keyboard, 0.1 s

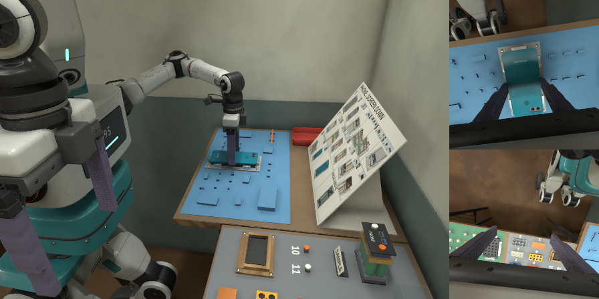R -192 283 282, 0 100 0, 14 0 99, 128. L 16 535 913, 0 100 0, 17 0 98, 77. Base. Camera 568, -2 49 87, 100 3 0

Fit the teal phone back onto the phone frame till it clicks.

L> z15
